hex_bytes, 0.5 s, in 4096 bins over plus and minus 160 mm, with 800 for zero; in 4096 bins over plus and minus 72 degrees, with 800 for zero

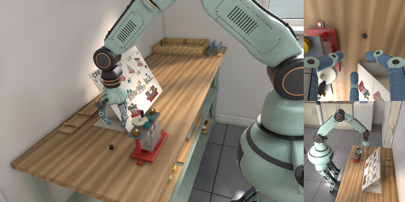R -160 476 718, 0 100 0, -60 0 80, 49, tips 0 -33 146, 28 16 146, -29 16 146. Base. Camera 1421, -3 49 87, 100 7 0

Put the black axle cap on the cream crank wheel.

9BC8A9AD17FB7F280FA68800800800800800800800800800800800800
